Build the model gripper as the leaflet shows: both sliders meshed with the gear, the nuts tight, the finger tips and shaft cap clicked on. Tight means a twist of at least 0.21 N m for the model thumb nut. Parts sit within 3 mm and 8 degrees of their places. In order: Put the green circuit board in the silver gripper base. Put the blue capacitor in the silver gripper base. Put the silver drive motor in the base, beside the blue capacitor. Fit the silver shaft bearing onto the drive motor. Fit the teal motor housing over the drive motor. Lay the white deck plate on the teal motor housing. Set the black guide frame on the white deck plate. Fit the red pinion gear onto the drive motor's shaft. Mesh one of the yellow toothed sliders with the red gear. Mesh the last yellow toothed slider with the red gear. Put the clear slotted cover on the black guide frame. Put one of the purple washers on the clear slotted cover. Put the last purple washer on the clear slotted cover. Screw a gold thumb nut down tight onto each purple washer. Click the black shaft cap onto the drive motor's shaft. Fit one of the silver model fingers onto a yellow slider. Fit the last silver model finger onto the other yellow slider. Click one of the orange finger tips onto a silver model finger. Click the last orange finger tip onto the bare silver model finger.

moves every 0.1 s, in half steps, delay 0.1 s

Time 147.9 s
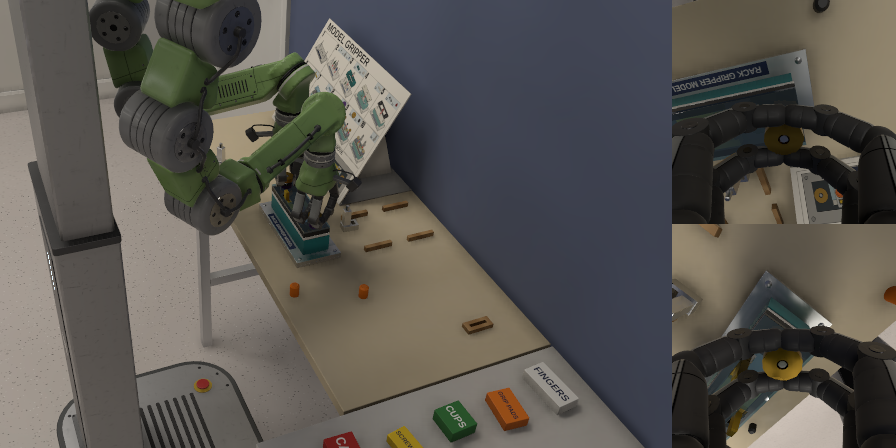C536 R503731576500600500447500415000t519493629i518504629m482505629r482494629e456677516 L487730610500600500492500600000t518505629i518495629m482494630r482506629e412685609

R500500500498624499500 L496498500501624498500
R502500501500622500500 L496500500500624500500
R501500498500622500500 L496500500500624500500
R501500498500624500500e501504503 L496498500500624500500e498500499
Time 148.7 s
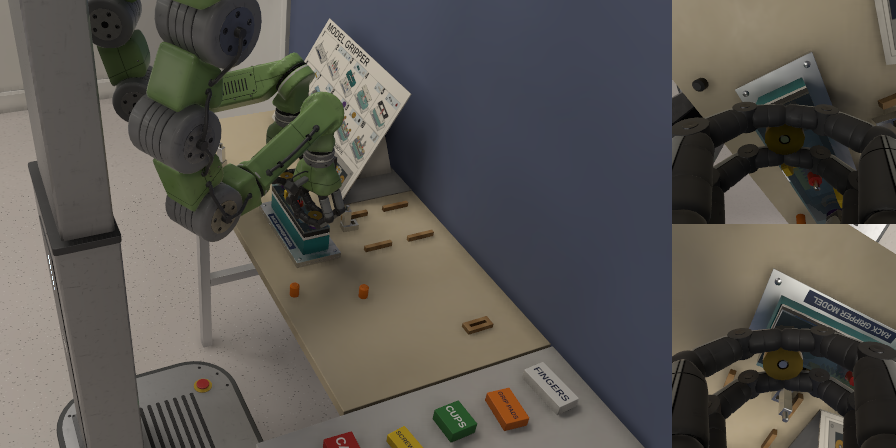C536 R503731576500600500429500570000t519494629i518504629m482505629r482494629e456681516 L487731610500600500599500486000t518506629i518495629m482495630r482506630e412683609

R501500498500624500500 L498500499500624500500
R502500496500624500500 L496498498500624500500
R500500496500624500500 L496500498501626498500
R499500497499622502500t500506497r500511494e500502500 L496500498501626498500i500510494r500488493e496498500
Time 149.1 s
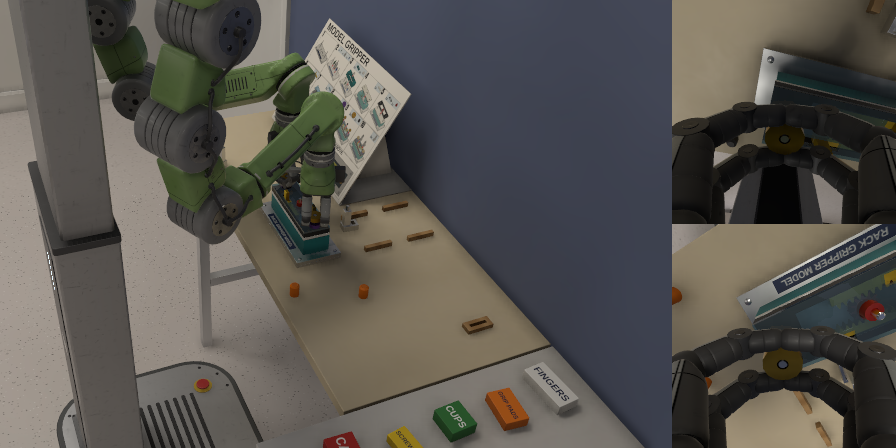C536 R504731576500600500510500599000t519494629i518504629m482505629r482494629e457683516 L487731610500600500551500414000t518506629i518495629m482495630r482506630e412681609

R499500497500622500500t500502498i500495497m500494496r500507496 L496500498500624500500t500497497i500506496m500507495r500493495
R499498497500616500500t500496501i500504500m500503500r500498500 L496498498500616500500t500504500i500497500m500498499r500502499
R499494497500574500500t500492502i500510502m500510502r500491501 L496494500500574500500t500509502i500490502m500491501r500508501
R499488497502530501500t500492502i500511502m500510502r500490501 L496488498501530498500t500509502i500490501m500490501r500509501
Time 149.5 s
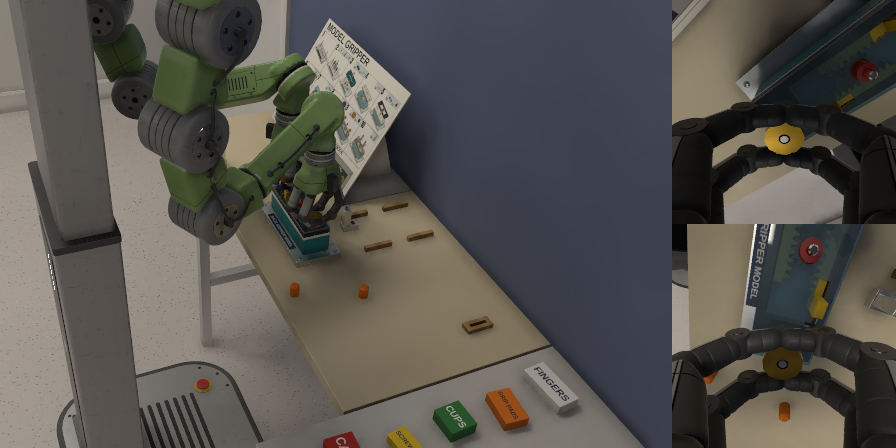C536 R504731576500600500581500559000t519491629i518506629m482506629r482493629e457683517 L487731610500600500470500405000t519508629i518493630m482493630r482508629e412680609

R498486499t500494501i500510501m500510501r500491501 L496488498t500507501i500491501m500491501r500508501
R496490498500490500500t499496500m500504500r500496500 L498490499500492500500i500494500m500496500r500504500
R498496499500448500500t500499500i500501500m500501500r500499500 L498496499500450500500t500500499i500498500m500499500r500501500
R498500499500404500500t500501500i500499500m500499500r500501500 L500498500500404500500t500499500i500501500m500501500r500499500
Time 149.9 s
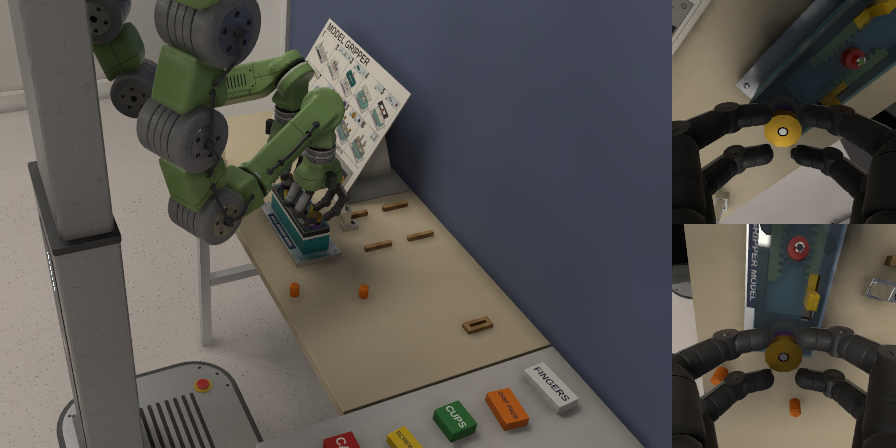C536 R504729576500600500580500560018t518483631i518517630m482516631r482484630e457683517 L487729610500600500470500405017t518517631i518483631m482484631r482516630e411679609

R498500499500382500500i500498500 L500500500500380500500
R500498500500378500500 L500500500500376500500t500499500
R498498499500376500500 L498498499500376500500i500501500
R498500499500376500500 L498498499500378500500
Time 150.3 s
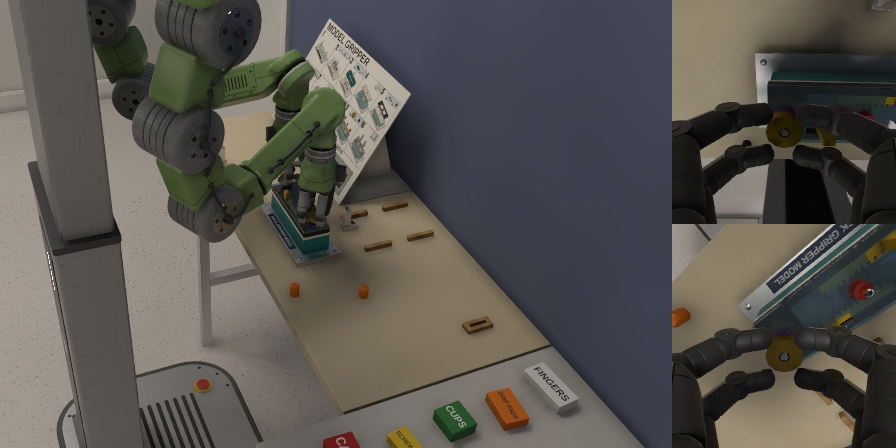C536 R504729576500600500509500600015t519485631i518515630m482515630r482485630e457682517 L487729610500600500552500415014t518515631i518484631m482485631r482515630e412681609

R498500499500378500500 L498498499500378500500
R498498499500378500500 L498500499500376500500
R498498499500376500500 L498500499500376500500
R500500500501376498500 L498500499500378500500
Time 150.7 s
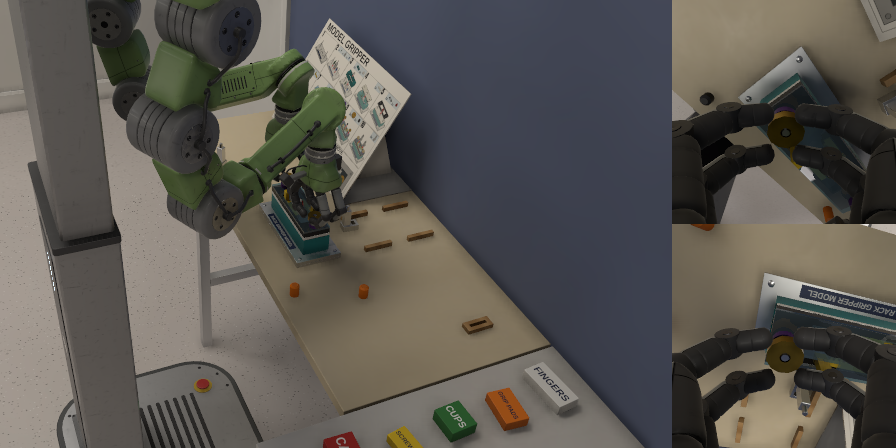C536 R504729576500600500428500569015t519485631i518515630m482515630r482485630e457680516 L487729610500600500599500487014t518515631i518485631m482485631r482515630e412683609

R498500499500376500500 L500498500500378500500
R498500499500376500500 L500498500500376500500
R498498499500378500500 L498500499500376500500
R498500499500378500500 L498500499500376500500
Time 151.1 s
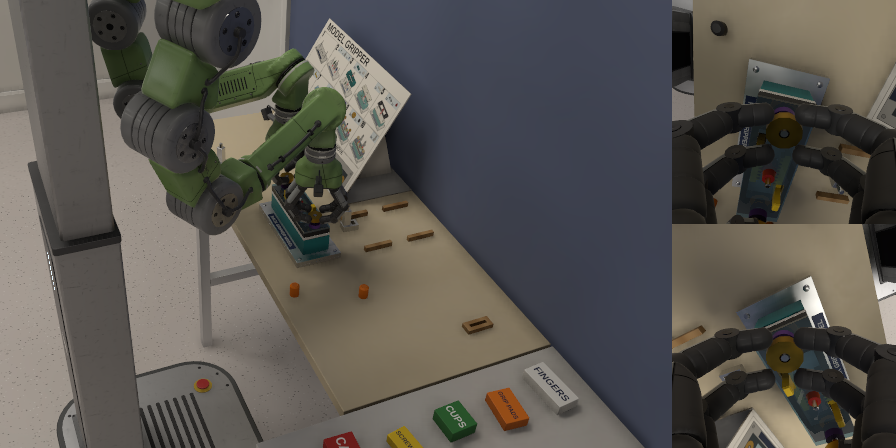C536 R504729576500600500401500486015t519485631i518515630m482515630r482485630e457678516 L487729610500600500572500569014t518515631i518485631m482485631r482515630e412684609

R498500499500376500500 L498500499500378500500
R498500499502376501500 L498500499499376502500
R498498499503376499500 L498498499500376500500
R498498499501378498500 L498498499500376500500
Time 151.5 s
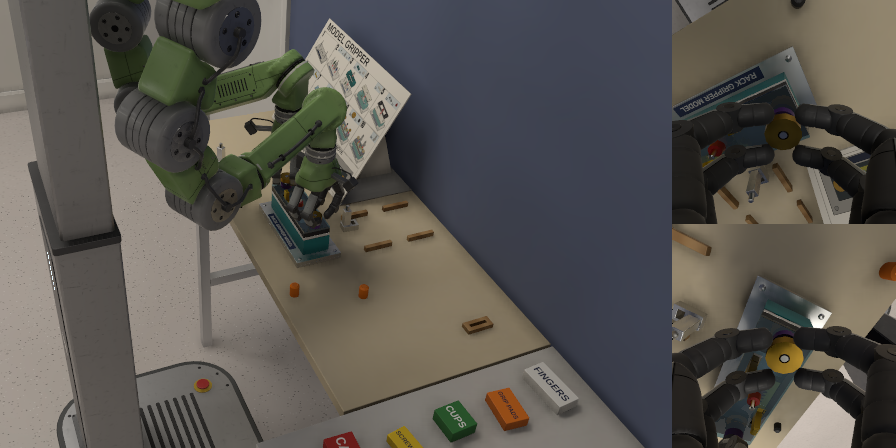C536 R504729576500600500449500414015t519485631i518515630m482515630r482485630e457675516 L487729610500600500491500600014t518515631i518485631m482485631r482515630e412685609

R498498499500378500500 L498500499500378500500
R498500499500376500500 L500500500500378500500
R500500500500376500500 L498500499500376500500
R498500499500376500500t500502500i500498500m500497500r500503500 L498498499500376500500t500498500i500503500m500503500r500497500
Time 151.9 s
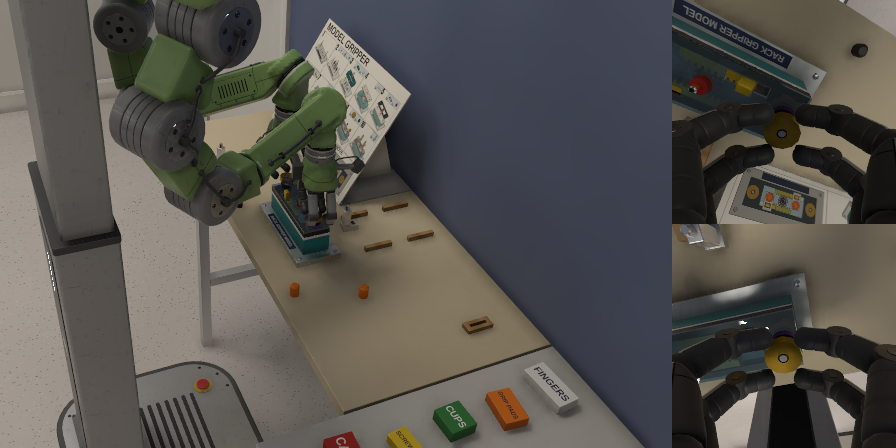C536 R504729576500600500535500406015t519485631i518515630m482515630r482485630e456673516 L487729610500600500417500555014t518515631i518485631m482485631r482515630e413686609

R498498499502378501500t500505500i500495500m500495500r500505500 L498498499500378500500t500495500i500505500m500505500r500495500
R498500499502386501500m500495500 L498500499500386500500i500505500m500505500r500495500
R500502500501426498500t500504500i500495500m500495500r500505500 L498504499500426500500t500496500i500505500m500505500r500495500
R498506499t500504500i500498500m500495500r500500501 L497510501500470500500t500497500i500505500m500500499r500495500
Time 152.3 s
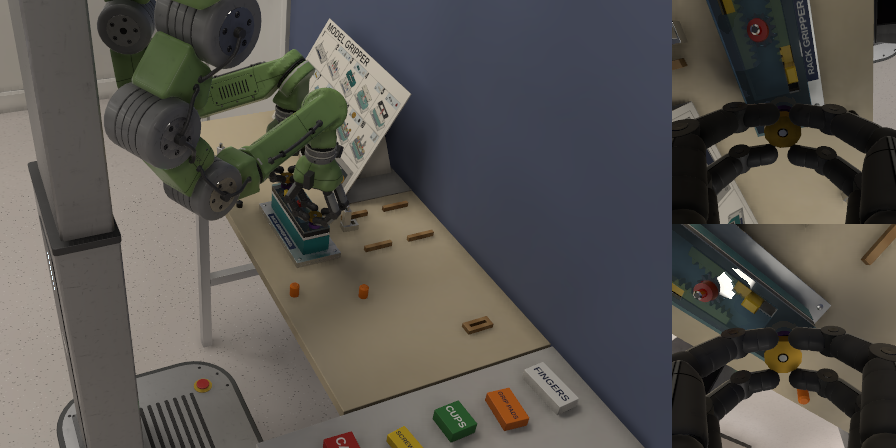C536 R504729576500600500593500463006t519489631i518511630m482511631r482489631e456670516 L487729610500600500403500475005t518510631i518489631m482488631r482511631e413686609

R498508499500496500500t500498500i500501500m500495500r500499500 Lt500499500i500501500m500499499r500499500
Rt500499500i500499500m500499500r500501500 Lt500499498i500504498m500505497r500495497
Rt500502498i500494497m500495497r500506497 L497508501500502500500t500496497i500509495m500511495r500491495
Rt500507496i500490495m500491494r500511494 Lt500494496i500512493m500514493r500487493
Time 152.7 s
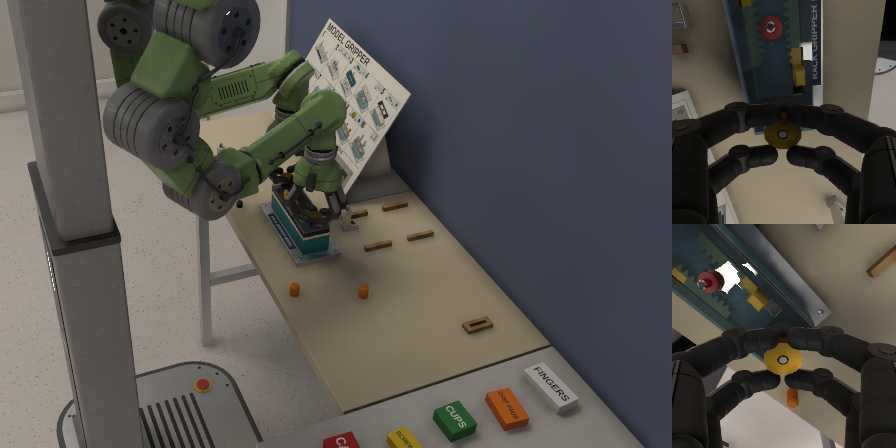C536 R504730576500600500595500468005t519489630i518510630m482508631r482489631e456670515 L487729610500600500405500469002t519509630i518490630m482488630r482510630e413686609

Rt500508495i500488493m500489492r500513492 Lr500487493
R498500499500508500500m500489493r500511494 L496506500500510500500
R498500499500550500500t500508496 L496506500500552500500
R498500499500596500500 L496506500499596502500
